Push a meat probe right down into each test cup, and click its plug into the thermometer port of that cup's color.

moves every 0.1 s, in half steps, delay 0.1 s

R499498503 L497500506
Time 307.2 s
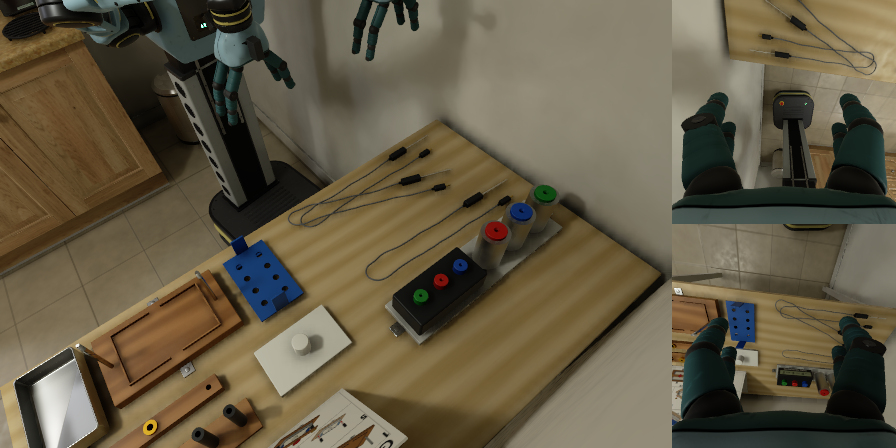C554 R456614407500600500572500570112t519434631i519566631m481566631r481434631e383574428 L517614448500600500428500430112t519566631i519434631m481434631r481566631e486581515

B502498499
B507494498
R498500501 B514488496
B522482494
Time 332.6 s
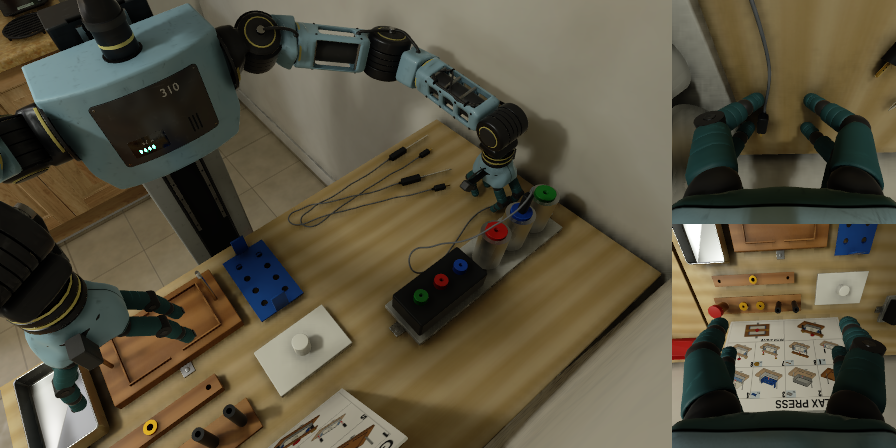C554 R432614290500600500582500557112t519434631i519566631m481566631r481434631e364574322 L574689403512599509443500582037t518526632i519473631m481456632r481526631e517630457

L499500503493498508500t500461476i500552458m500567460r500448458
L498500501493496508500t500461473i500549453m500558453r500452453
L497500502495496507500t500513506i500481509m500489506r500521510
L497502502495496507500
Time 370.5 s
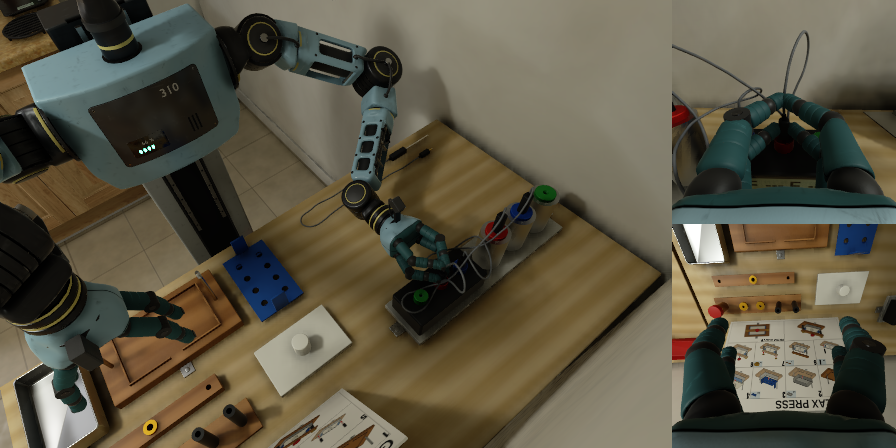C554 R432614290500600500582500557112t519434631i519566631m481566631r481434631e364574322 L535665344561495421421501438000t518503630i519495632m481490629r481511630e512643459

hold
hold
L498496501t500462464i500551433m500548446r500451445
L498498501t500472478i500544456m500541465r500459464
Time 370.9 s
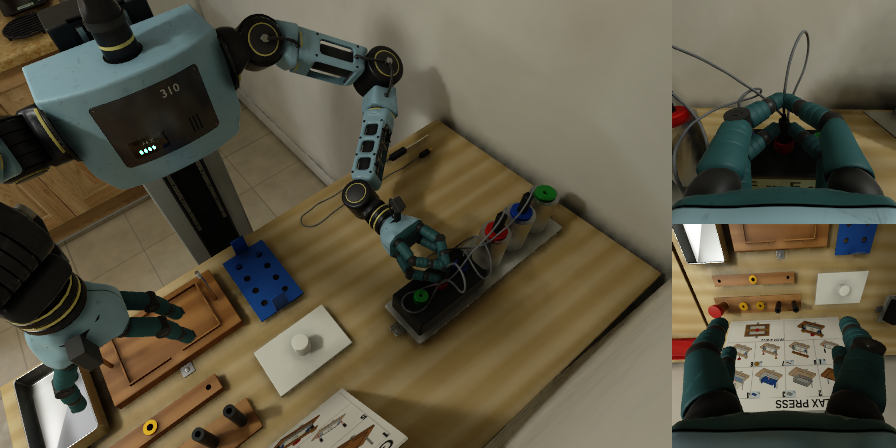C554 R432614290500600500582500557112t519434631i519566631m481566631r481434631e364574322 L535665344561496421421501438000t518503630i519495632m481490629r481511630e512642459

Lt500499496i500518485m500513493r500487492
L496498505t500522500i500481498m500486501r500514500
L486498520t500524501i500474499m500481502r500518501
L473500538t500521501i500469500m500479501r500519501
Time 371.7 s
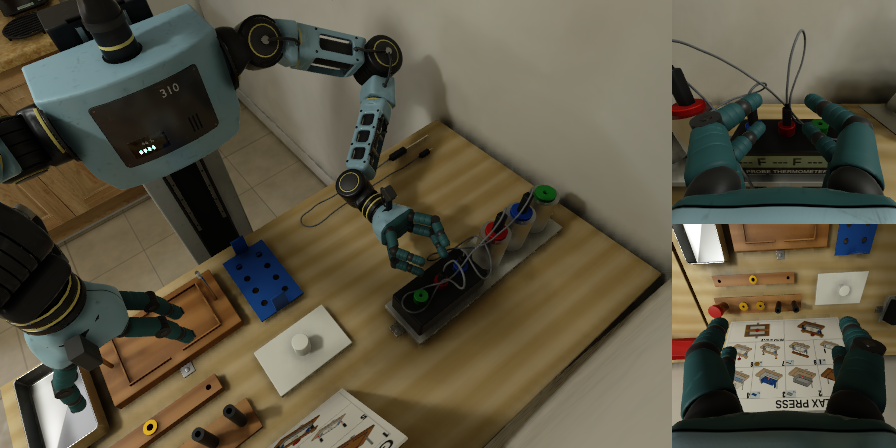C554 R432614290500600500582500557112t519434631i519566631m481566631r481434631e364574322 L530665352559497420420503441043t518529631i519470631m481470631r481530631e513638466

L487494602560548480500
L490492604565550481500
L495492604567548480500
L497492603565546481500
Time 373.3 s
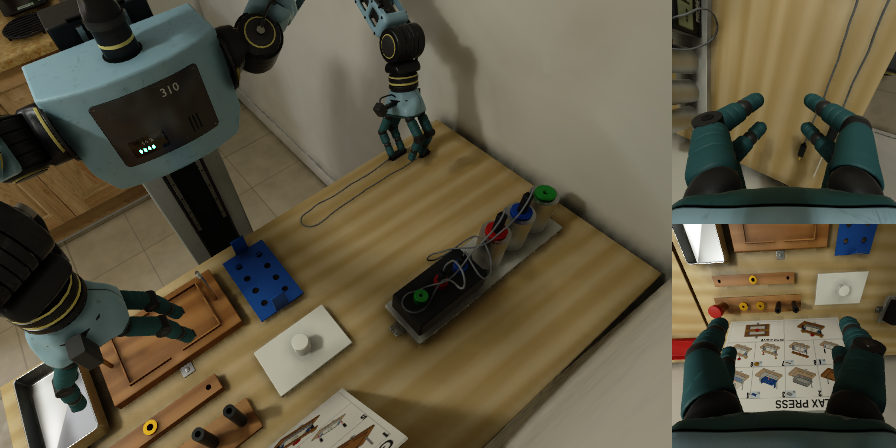C554 R432614290500600500582500557112t519434631i519566631m481566631r481434631e364574322 L527666422504594467429525565041t518528631i519471631m481472631r481528631e485585500

L483524595549522502500
L486528572531514501500
L489522545514506501500
hold
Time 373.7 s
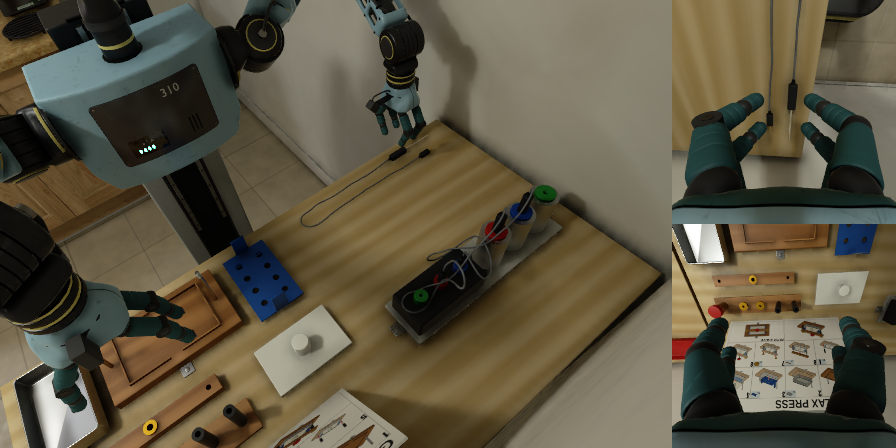C554 R432614290500600500582500557112t519434631i519566631m481566631r481434631e364574322 L524670440501600497439503579041t518528631i519471631m481472631r481528631e485580498

L496502509503500501500
hold
hold
L499522498t500495500i500504500m500505500r500495500
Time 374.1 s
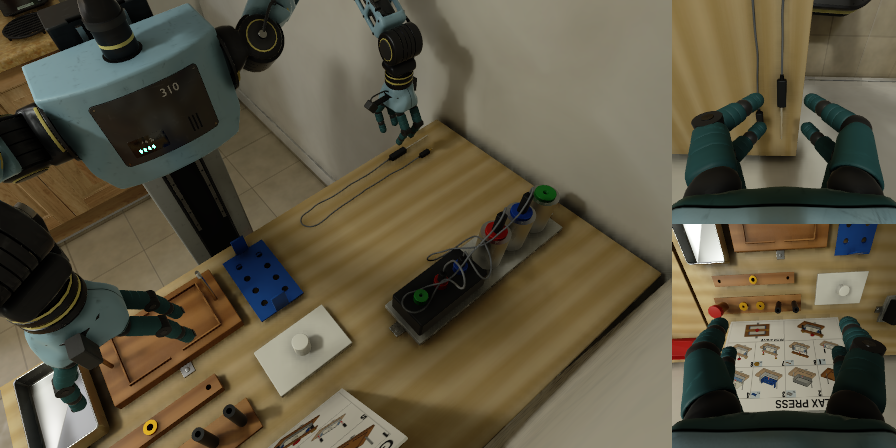C554 R432614290500600500582500557112t519434631i519566631m481566631r481434631e364574322 L524672443500600500439500580041t518528631i519471631m481472631r481528631e484580498

L498544497
L500566496502502499500t500495500i500504500m500505500
L498574497t500495500i500504500m500505500r500496500
L499570498t500495500i500504500m500505500r500496500
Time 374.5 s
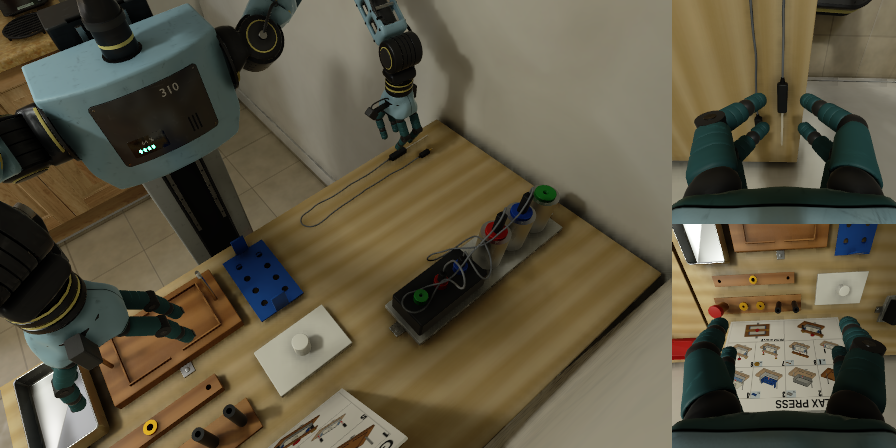C554 R432614290500600500582500557112t519434631i519566631m481566631r481434631e364574322 L524678442500600500439500580033t518524631i519475631m481476631r481524631e488581496

L497560499t500495500i500504500m500505500r500496500
L497540499t500495500i500504500m500505500r500496500
L497524499t500495500i500504500m500505500r500496500
L498510501500500500500t500495500i500504500m500505500r500496500
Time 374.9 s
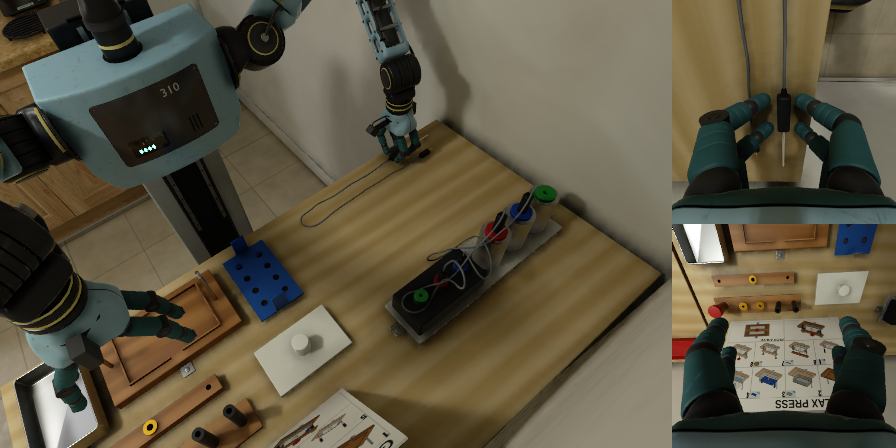C554 R432614290500600500582500557112t519434631i519566631m481566631r481434631e364574322 L524688442500600500440500580023t518518631i519479631m481481631r481520631e494585494

Lt500495500i500504500m500505500r500496500
Lt500495500i500504500m500505500r500496500
Lt500495500i500504500m500505500r500496500
Lt500499500i500500501m500501500r500499500
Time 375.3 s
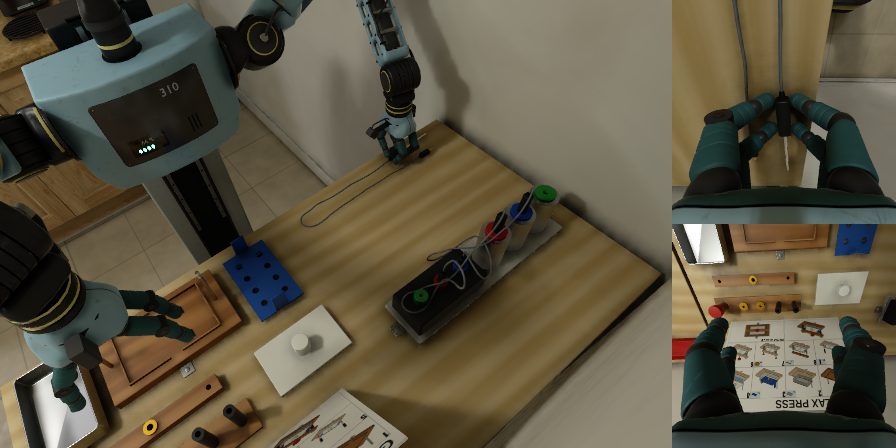C554 R432614290500600500582500557112t519434631i519566631m481566631r481434631e364574322 L524689442500600501440499580014t518513631i519483631m481486631r481516631e495586494

Lt500483491i500525488m500526486r500475487
Lt500468478i500545466m500544464r500455465
Lt500461465i500551444m500551442r500449444
L497500502t500462468i500551446m500550444r500450446
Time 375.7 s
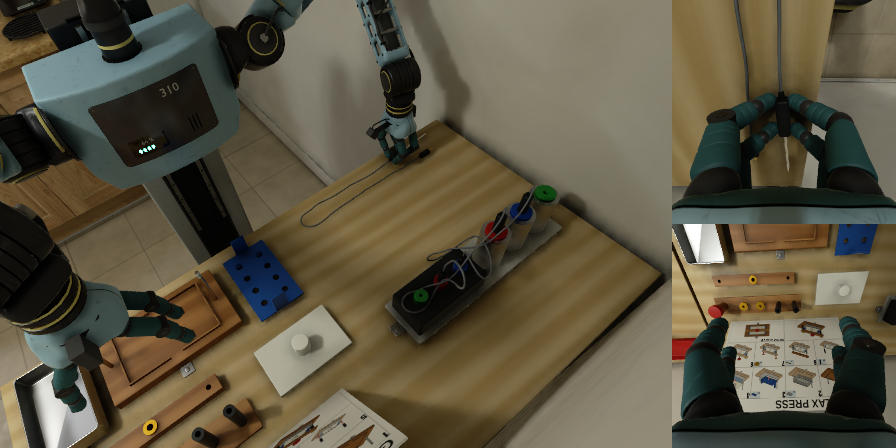C554 R432614290500600500582500557112t519434631i519566631m481566631r481434631e364574322 L524690442500600500440500580009t518510630i519485631m481488631r481514630e495586493

Lm500550443
Lt501464470r500451447
Li500550445
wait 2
L497478499
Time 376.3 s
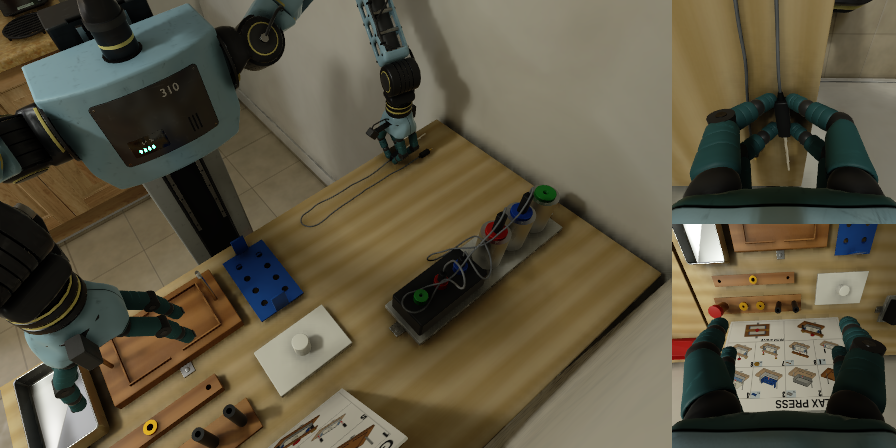C554 R432614290500600500582500557112t519434631i519566631m481566631r481434631e364574322 L524690442500600500440500580008t519509629i519485630m481488630r481513630e495586494

L501450497
L508416491
L514390485497498499500t499464471
L527370475487484501500
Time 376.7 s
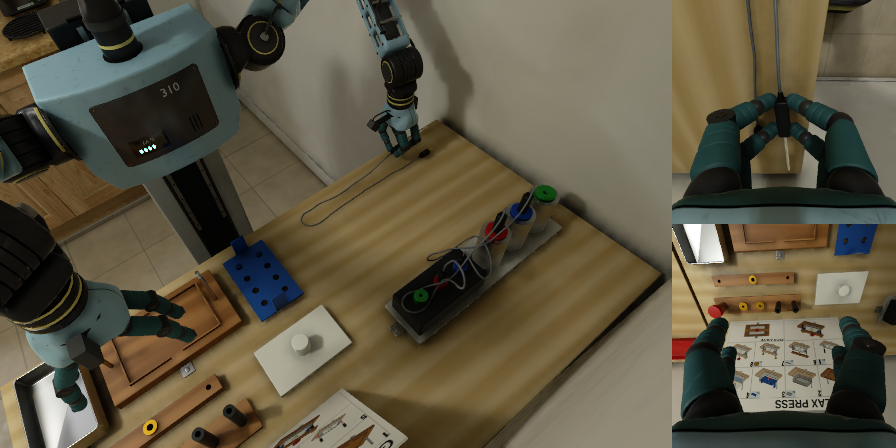C554 R432614290500600500582500557112t519434631i519566631m481566631r481434631e364574322 L525681441500600500440500580008t519509629i519485630m481488630r481513630e492584495

L538358467471468502500
L551358460457452501500
L560366452445444501500
L569380447438438501500
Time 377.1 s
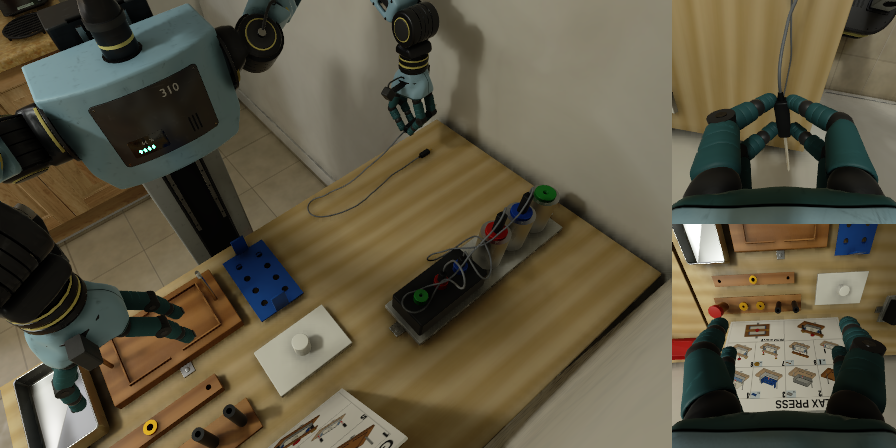C554 R432614290500600500582500557112t519434631i519566631m481566631r481434631e364574322 L532659435501599485426511567008t518509629i519485630m481488630r481513630e485581499

L575394441433436499500
L579410437432436497500
L583424432428438495500
L587436430427440493500t501465472
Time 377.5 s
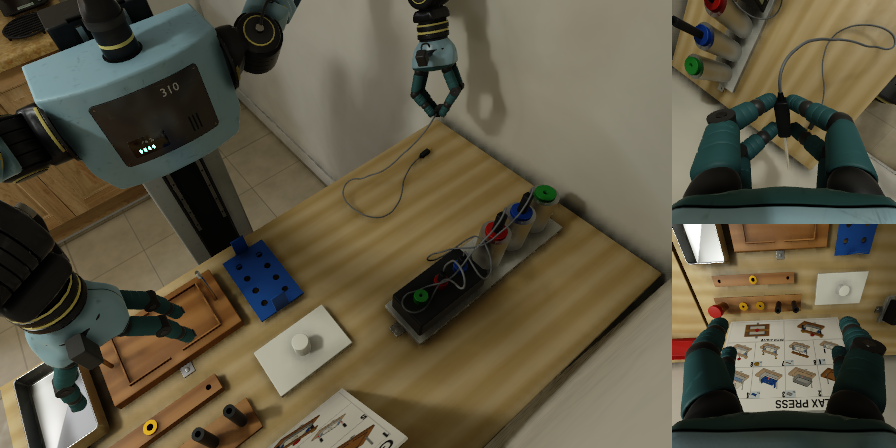C554 R432614290500600500582500557112t519434631i519566631m481566631r481434631e364574322 L545642424512587453409529530008t518509629i519485630m481488630r481513630e482585502

L590446428424442492500
L592454427424444492500
L591462425423446493500
L590468423423450493500
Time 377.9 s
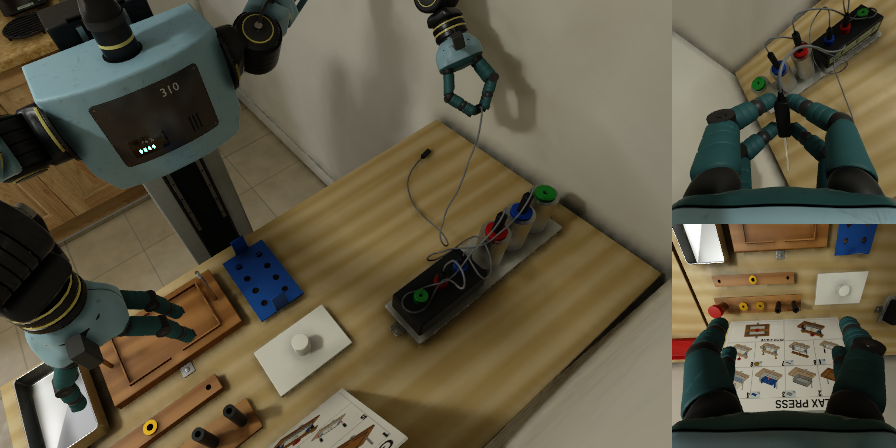C554 R432614290500600500582500557112t519434631i519566631m481566631r481434631e364574322 L560633411534562429407534486008t519509629i519485630m481488630r481513630e484590503

L590472423423452493500
L589478422422456496500
L587482423420460497500i500550444m500549442
L585494426426464499500
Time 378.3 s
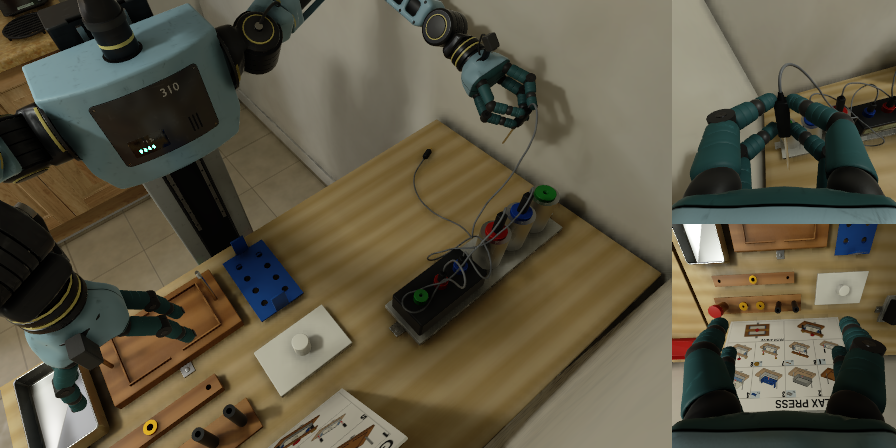C554 R432614290500600500582500557112t519434631i519566631m481566631r481434631e364574322 L576628398554528421416522450008t519509629i519485630m481488630r481513630e494595499

L576506431436470500500
L557526447456480500500
L536540461477490499500
L518534478
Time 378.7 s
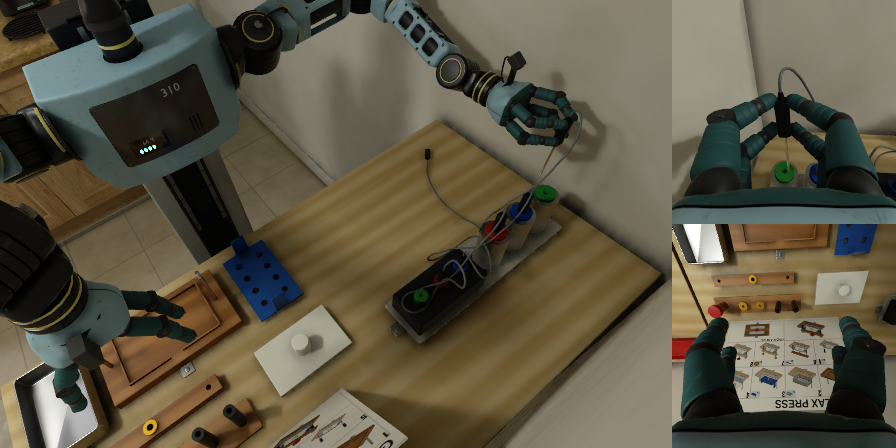C554 R433614290500600500582500557112t519434631i519566631m481566631r481434631e364574322 L588629387566502425425501434008t519509629i519485630m481488630r481513630e506607489

hold
Lt500468478i500548452m500548451r500453455
Lt500473483i500545461m500544460r500457464
Lt500475485i500543465m500543464r500459468
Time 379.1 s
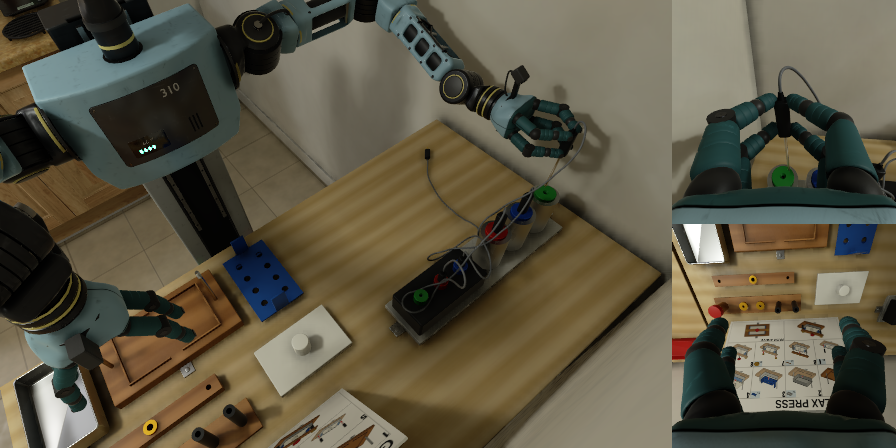C554 R432614290500600500582500557112t519434631i519566631m481566631r481434631e364574322 L590633385567500425425500433008t519509629i519485630m481488630r481513630e509610485

hold
L498500501501500497500
L498502501504500495500
L500506500507500492500
L499508498508500491500
